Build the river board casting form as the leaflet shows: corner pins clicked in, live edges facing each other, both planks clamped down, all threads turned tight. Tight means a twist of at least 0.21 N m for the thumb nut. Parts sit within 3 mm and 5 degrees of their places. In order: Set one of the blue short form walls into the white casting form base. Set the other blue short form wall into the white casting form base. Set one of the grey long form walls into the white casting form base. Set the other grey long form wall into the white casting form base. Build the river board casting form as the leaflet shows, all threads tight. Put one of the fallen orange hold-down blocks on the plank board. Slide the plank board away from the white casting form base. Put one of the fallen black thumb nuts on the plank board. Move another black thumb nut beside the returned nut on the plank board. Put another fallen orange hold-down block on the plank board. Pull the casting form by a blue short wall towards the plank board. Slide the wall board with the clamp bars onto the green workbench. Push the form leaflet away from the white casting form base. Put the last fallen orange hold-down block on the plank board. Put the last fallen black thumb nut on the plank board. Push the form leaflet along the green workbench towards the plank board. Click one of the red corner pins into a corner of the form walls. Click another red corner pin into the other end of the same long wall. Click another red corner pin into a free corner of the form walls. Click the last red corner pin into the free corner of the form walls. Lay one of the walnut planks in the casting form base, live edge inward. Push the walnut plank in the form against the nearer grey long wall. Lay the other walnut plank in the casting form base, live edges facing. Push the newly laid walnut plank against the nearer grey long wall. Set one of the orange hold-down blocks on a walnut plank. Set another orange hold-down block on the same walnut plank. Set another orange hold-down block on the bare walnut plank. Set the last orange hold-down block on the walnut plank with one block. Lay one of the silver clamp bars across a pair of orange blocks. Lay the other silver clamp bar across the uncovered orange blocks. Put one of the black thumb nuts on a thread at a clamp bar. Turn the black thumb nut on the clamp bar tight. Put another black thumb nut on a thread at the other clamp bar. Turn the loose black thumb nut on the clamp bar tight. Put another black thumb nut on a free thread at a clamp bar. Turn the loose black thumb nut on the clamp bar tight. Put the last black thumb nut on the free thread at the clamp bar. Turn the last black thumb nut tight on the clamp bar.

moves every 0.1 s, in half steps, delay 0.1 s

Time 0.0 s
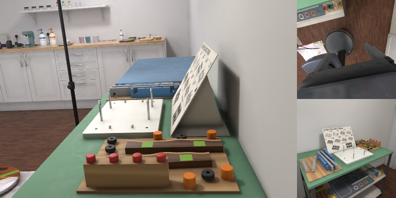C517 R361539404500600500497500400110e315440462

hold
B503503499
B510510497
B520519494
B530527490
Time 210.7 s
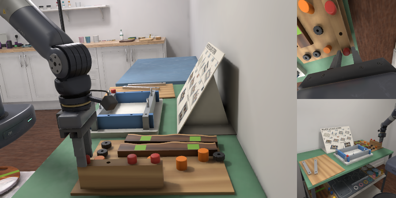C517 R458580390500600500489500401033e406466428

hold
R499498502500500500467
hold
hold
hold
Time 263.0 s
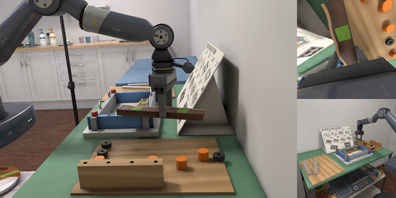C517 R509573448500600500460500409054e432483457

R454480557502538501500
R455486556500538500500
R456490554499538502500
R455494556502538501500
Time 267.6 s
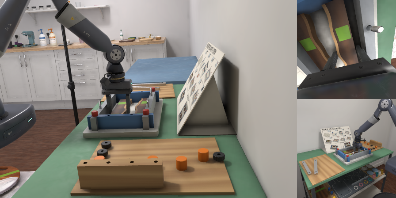C517 R468590502500600500401500511061e416466485

R498478499
hold
hold
hold
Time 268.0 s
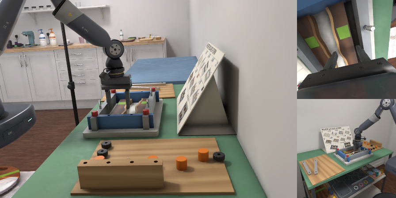C517 R467586502500600500401500511061e413464485

hold
R505498498500500500460
R513498500500500500460
R518500500500500500460
R518500500500500500460
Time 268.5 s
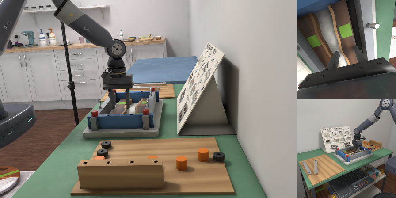C517 R469586502500600500401500511049e414464485

R520500501500500500460
R522500500
R521500499
R520498501
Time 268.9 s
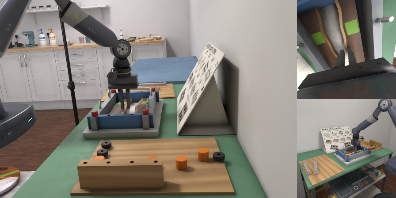C517 R474586503499600500401499511013e417467485

R517498502
R513500500
R507500499
hold
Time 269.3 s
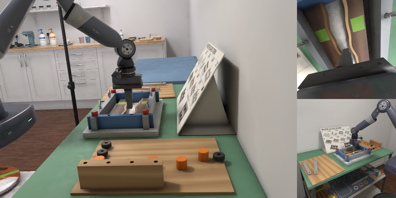C517 R478586503499600500401499511000e419469486

hold
R498506499
R498516499
R496520498
R491518500
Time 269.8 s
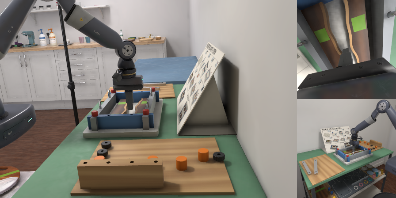C517 R478588503499600500401499511000e420470486

R484510501
R476502503
R474496502
R477498501
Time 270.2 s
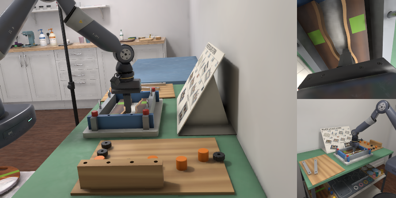C517 R476591504499600500401500511000e420470486

R484498501
R487498500
R491498500
hold
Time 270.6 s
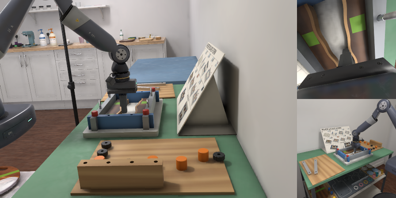C517 R472591504500600500401500511000e418469487

R504498497
R508494497
R505486498
R501478498
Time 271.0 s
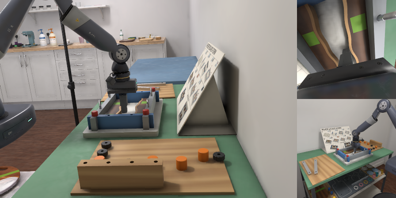C517 R473590504499600500401499511000e418469487

R499474497
R499478497
R498484499
R498492499
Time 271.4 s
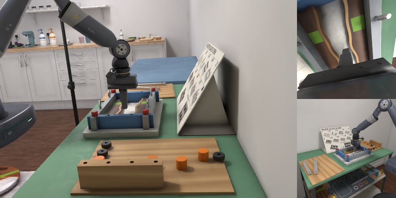C517 R473586504500600500401500511000e416466486

hold
hold
R499486497501500498537
R498474495501498498500
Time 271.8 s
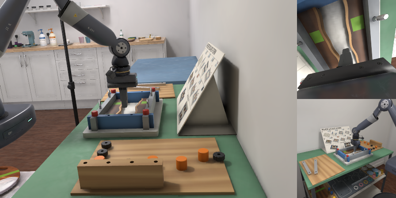C517 R473585504499600500401499511000e416466486

R495466479500490500500
R493468461500482500500
R492476442500474500500
R490488429500468500500
